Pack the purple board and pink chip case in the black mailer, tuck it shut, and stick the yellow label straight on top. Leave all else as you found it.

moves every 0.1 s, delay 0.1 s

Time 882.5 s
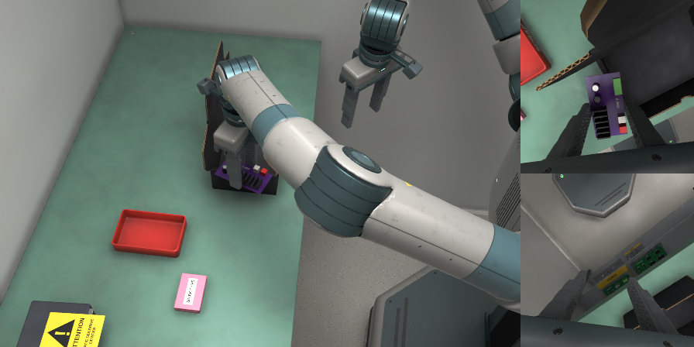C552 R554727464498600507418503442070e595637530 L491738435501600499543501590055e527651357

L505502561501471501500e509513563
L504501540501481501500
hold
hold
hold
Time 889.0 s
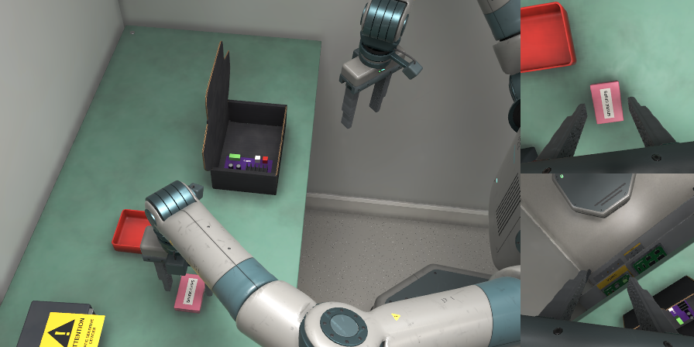C552 R554726464498600507418503442070e595637530 L465753373500600500599500487070e523675312

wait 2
L501505500
L501511499
L501516499
L501517500
L501514500
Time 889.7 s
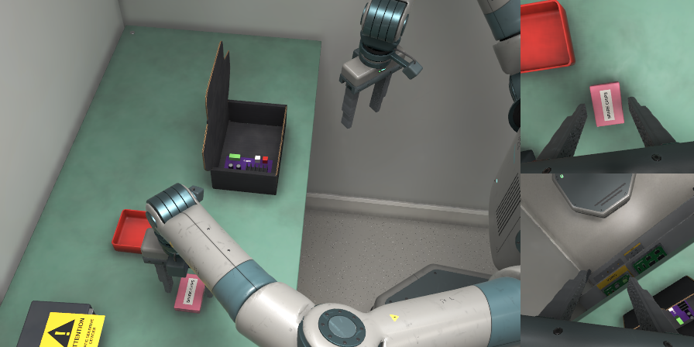C552 R554726464498600507418503442070e595637530 L465755373500600500599500487070e523676312

L501509500
hold
L501501500501500500477
hold
hold
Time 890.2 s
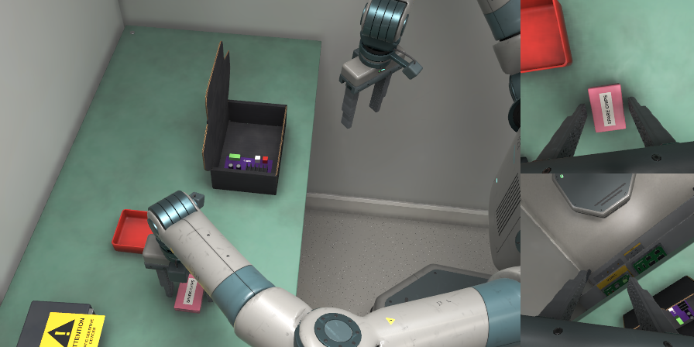C552 R554726464498600507418503442070e595637530 L465759373500600500599500487050e523679312

L501499500500500500500
hold
L501499500500500500495
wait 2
L502485501500494500500
L505470505500488500500e502483507
L515460520500479500500e503474513
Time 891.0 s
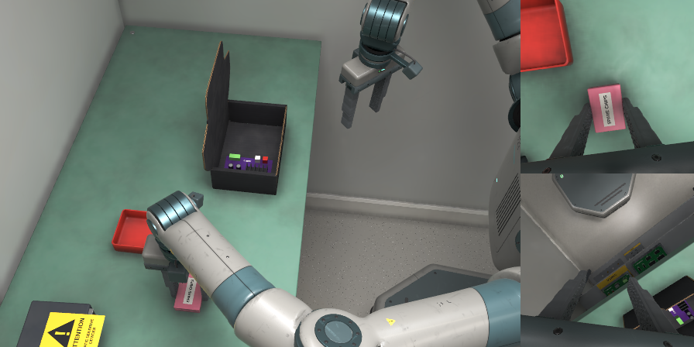C552 R554727464498600507418503442070e595637530 L465756374500600501600500492050e523677312

L527459537500473500500e503469520
L538465552499470500500e501470528
L544470560499469500500e500471534
L546475563500469500500e500472538
L547476564500469499500e501473541
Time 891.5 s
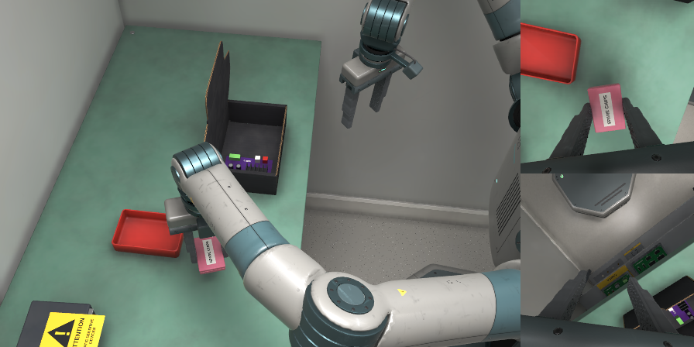C552 R554726464498600507418503442070e595637530 L476744390500600500597501526050e524667318

L545478565501469499500e502473546
L541481568501469499500
L532486572500469500500
L522492576500469500500e500488570
L513496579500469500500e501494577
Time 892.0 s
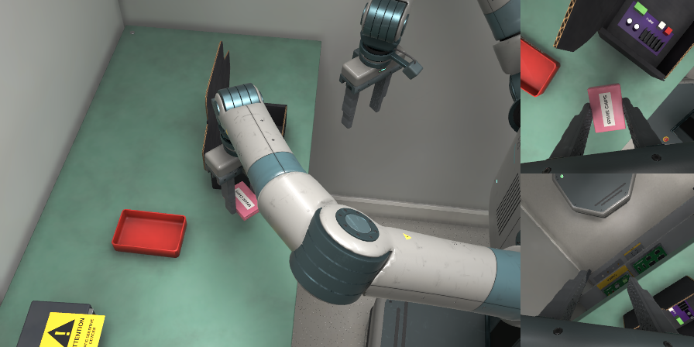C552 R554726464498600507418503442070e595637530 L491737416500600500577500563050e525656337

L508499581501469500500e503500580
L505501582501469500500e506507582
L504502582501469501500e509512584
L504502581501469501500e512517585
L504502580501470501500e517521585
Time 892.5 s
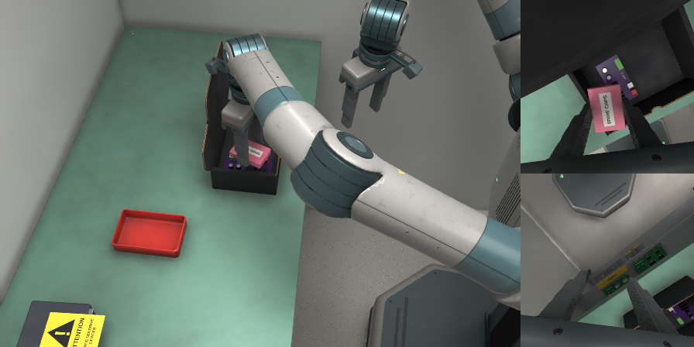C552 R554727464498600507418503442070e595637530 L494737448501600499544500590050e526656368

L503501571501473501500e519523578
L503501559501478501500
L502501538501486501500
hold
L501499506
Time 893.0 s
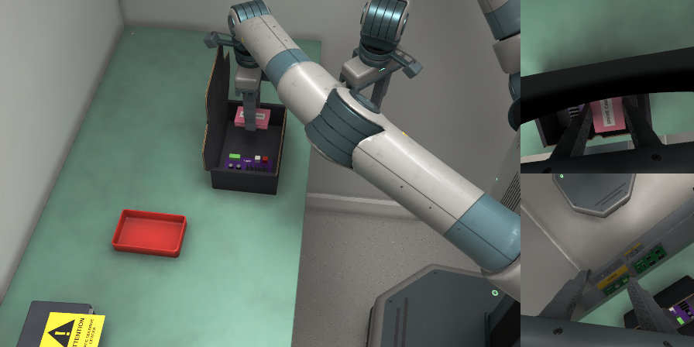C552 R554727464498600507418503442070e595636530 L495738473500600500514500599050e534664397

hold
L501498500500499500500
hold
L501499499
L501501498
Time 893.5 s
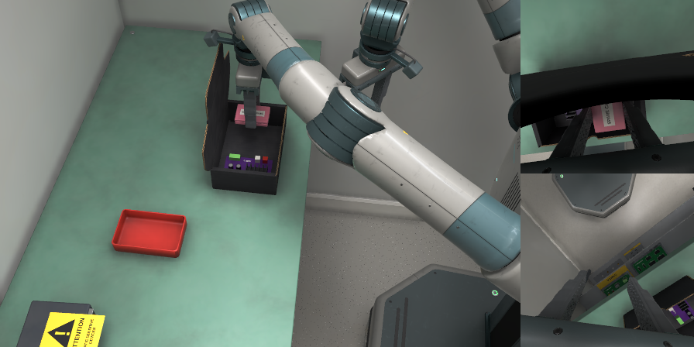C552 R554727464498600507418503442070e595637530 L495737474500600500513500599050e534664398

L501509498
L500519497
L500533498
L500542498e492521501
L501544498e493521502
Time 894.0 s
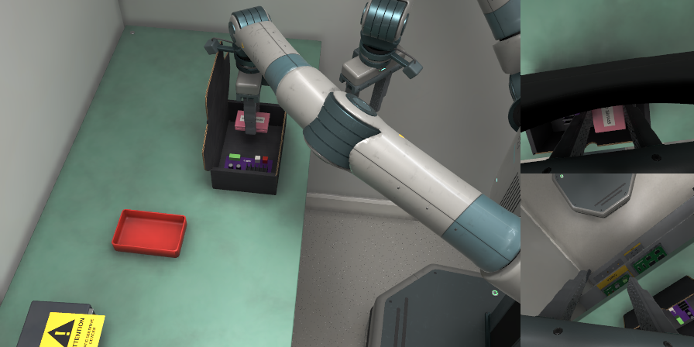C552 R554727464498600507418503442070e595637530 L495744474500600500513500599050e533666398

L501540499
L501530499
L502521499
L501511498500500501500
hold
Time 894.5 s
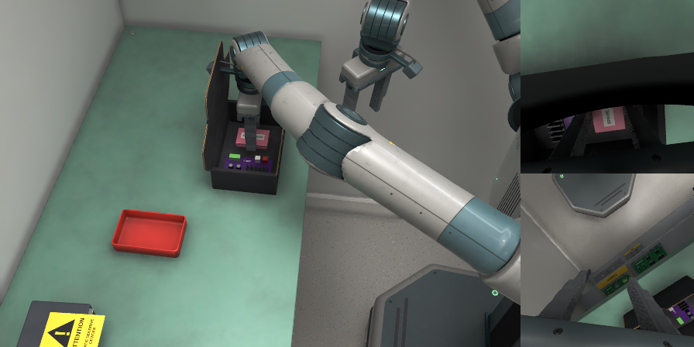C552 R554727464498600507418503442070e595637530 L495758474500600500513500599050e530673398

hold
hold
L501500499500500500512
hold
hold
hold
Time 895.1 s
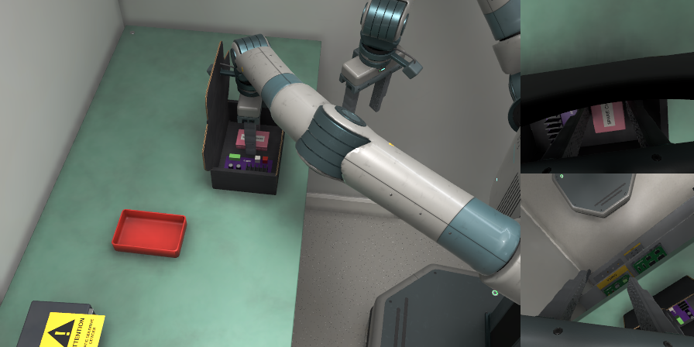C552 R554727464498600507418503442070e595637530 L495759474500600500513500599062e530673398

L501496498
L501487498
L501474498
L501453499e508481502
L501436497500501500500e511474501
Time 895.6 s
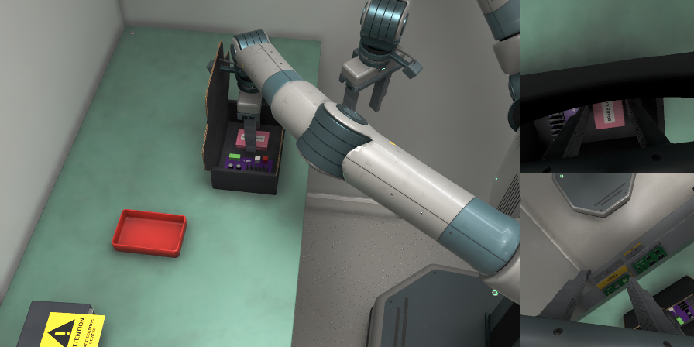C552 R554727464498600507418503442070e595637530 L495753473500600500512500599062e531670397

L501426487500508500500e509467493
R500498500 L502427474499517499497e505467482
R489495505500503500500 L502435457498529498500e499467467
R476490512501507501497 L502444444497537497500e495470456
R461485522501512501500 L503451436496543497496e493473448
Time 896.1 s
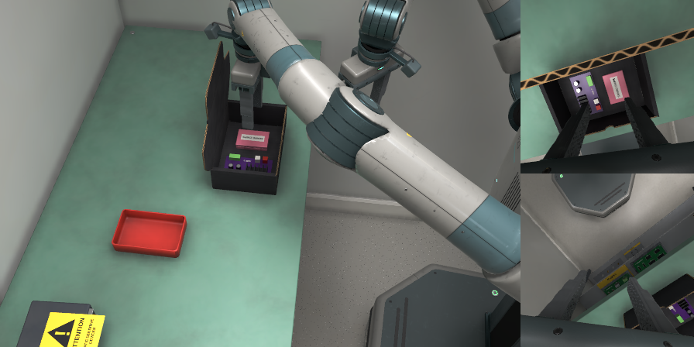C552 R552726465498600507418503444070e595637530 L495728466500600499532501595059e533659392

R449481529502515501495 L502454432496545497490e494476446
R442478533502517501500 L502455431496546497500
R440477535502518502494 L501457432496547497494
R438476536502519502500e483503489 L492463440495547497500
R438476537503519502494e480502484 L480472451495547497494
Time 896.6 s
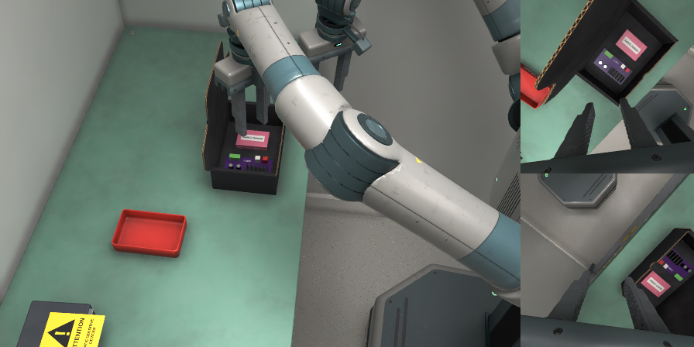C552 R532719477499600508408503462057e593638530 L495711440501600493581503559043e531648369

R437476537503519502500e476503480 L462485470495547497500
R437476537503519502493e472505477 L447496485496545496487
R437477537503519502500e468508474 L443504497496541497500
R436478536503519502494e464510470 L448506501497534498500
R435483532503519502500e457516463 L465505502497523499500
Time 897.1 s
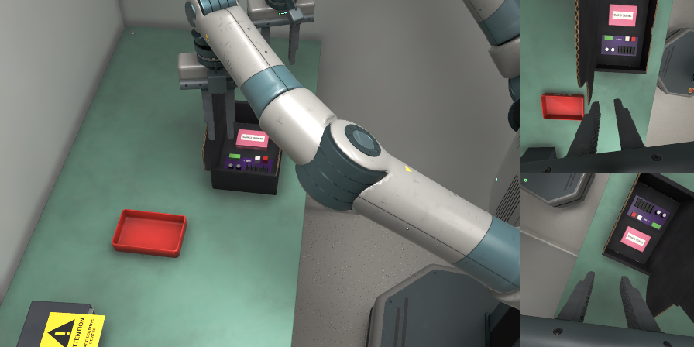C552 R507710491501599511401503487038e584640523 L478706431500599488600500503024e528653369

R434488526503519502486e451522456
R439496518503516502500 L493501499499505501500
R448501511502514502500
R465503505502509502500
hold
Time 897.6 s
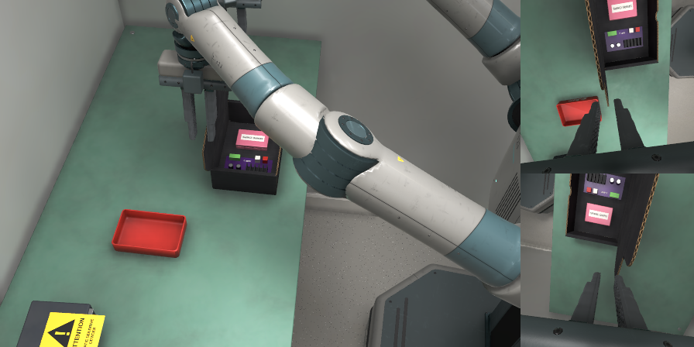C552 R482707501503599513401502511024e564649506 L471707431499599486599500487024e528658378

hold
hold
hold
hold
hold
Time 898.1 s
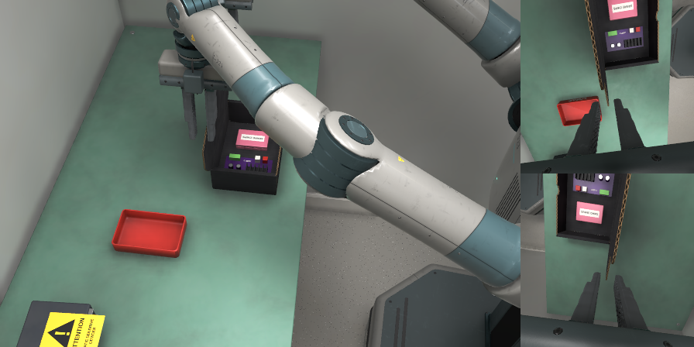C552 R480707501502599514401500513024e563650504 L471707431498599486599500487024e528657378

hold
L502500498
hold
L502500497
L502499498
hold
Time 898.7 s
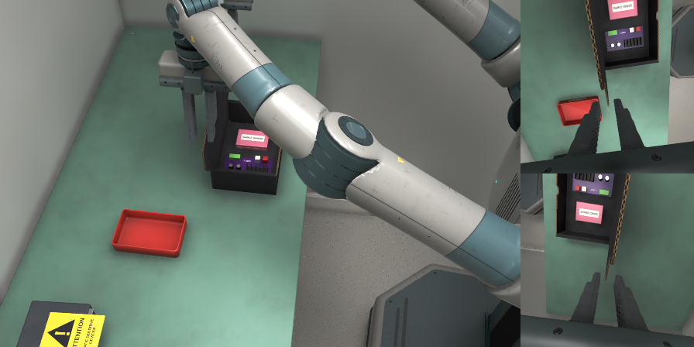C552 R480707501502599514401500513024e563650504 L471708431498599486599500487024e528657377

hold
hold
R502509500 L502509500
R502519500 L502518500
R502526500 L502526500
R501526499 L502526500
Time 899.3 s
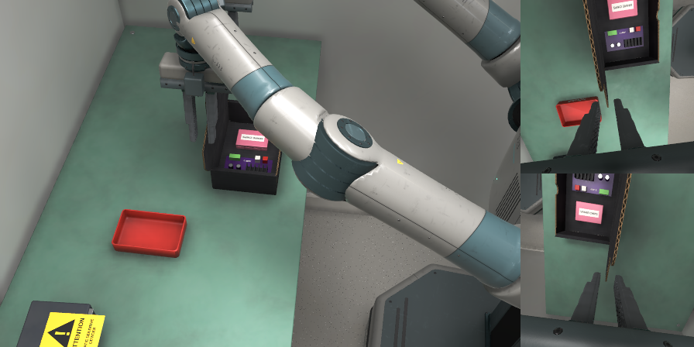C552 R480709501502599514401500513024e563651506 L471710431498599486599500487024e527658377

R501520499 L502520499
R502513499500500500496 L502513499501501500496
R502507499 L502507499
R501502499500500501496 L502502499500500500496
R501500499
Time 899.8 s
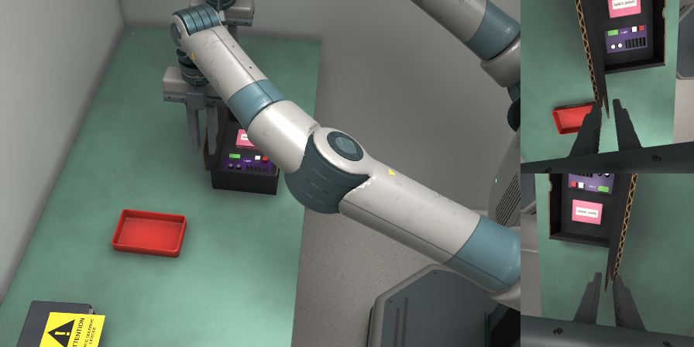C552 R480718501502599514401500513016e563653508 L472718431498599487599500487016e525661373

R501499499500500500496 L501499499500500500496
Le502500504
R501499499500500500497 L501500498500500500497
hold
R502499499500500500497 L502499499500500500497
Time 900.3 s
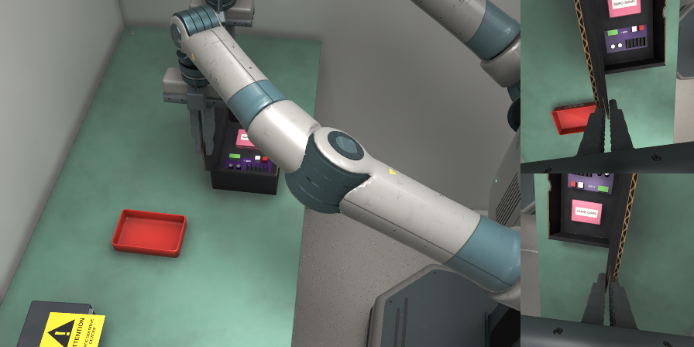C552 R480718501502599514401500513008e563653508 L471718431498599486599500487008e525661374

hold
L501499499500500500497
hold
R501499499500500500497
L502499499500500500506
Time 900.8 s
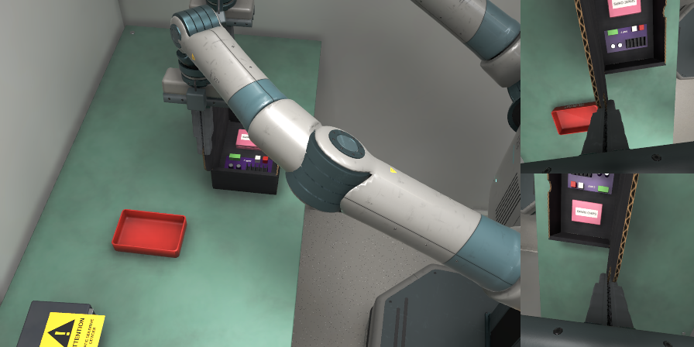C552 R480718501502599514401500513002e563653509 L471718431499599486599500487002e525661374

hold
R501499499500500500506
hold
L501499499
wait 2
R504499498501507501500 L503499498500493501500
R507499496501514501500 L506499497500486501500
R510499492501525501500 L510499496500475501500
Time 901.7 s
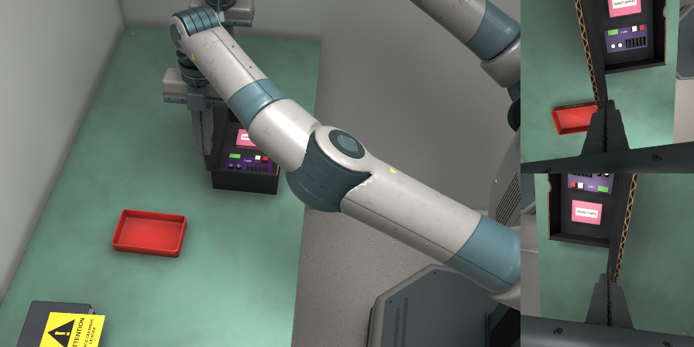C552 R481718501502599514401500516002e563653509 L472718431499599486600500490002e525661373

R512499488500533500500e495504495 L512499494500467501500
R514499484500540500500 L514499493500460500500
R514499479500544500500 L516499493500456500500e500497496
R514499475500547500500 L516499494500453500500e501496494
R512498472500548499500 L516499494500452500500e501495493
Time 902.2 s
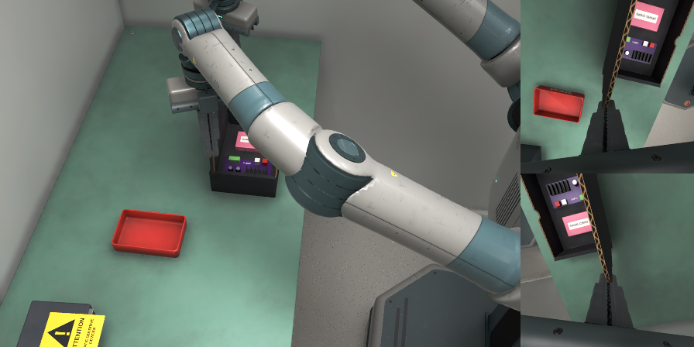C552 R484718497507599512416499554002e564652508 L476718430503599487595501531002e525659371

R510498469500549499500 L514498495500451500500e500496492
R508499466500548499500e492502485 L512498496500451500500e500497491
R507499465500548500500e491505488 L510499496500452500500e499497491
R505499465500546500500 L509499497501454500500e500496489
R505500465499543503500 L508500496502458503500e502490482
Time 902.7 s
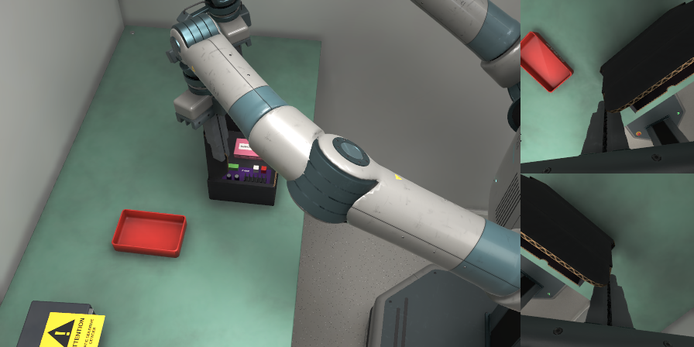C552 R488718485513599505472499596002e562651503 L481718428511599492551501586002e526656365

R506501466499538506500e505493503 L509501494502462506500e504486474
R510504468500531512500e516488517 L512504492504469512500e507478464
R514506472500523517500 L515506489505476517500
R518510477501514522500 L518510487505486522500
R520512481501506525500 L520512485504494525500
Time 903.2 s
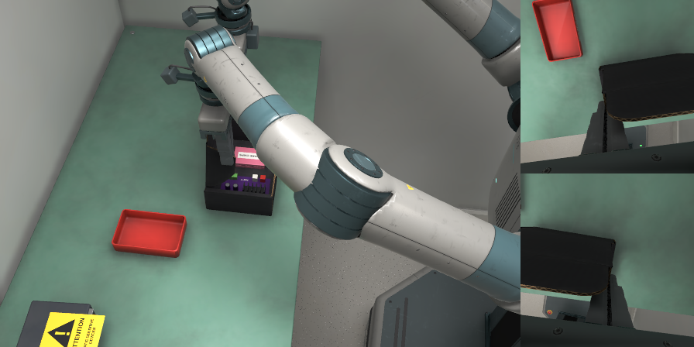C552 R490719473500600501517499599002e570644509 L484720425500600500509500600002e530646350

R521515485503500526500 L521515485503500527500
R521518489504497527500e532487528 L520517486502503528500
R520520492505496527500e524499530 L519519488502504528500
R519521494505496527500e518505528 L518520491502504528500
R516521496505497525500e510510523 L516520494501503526500e514483505
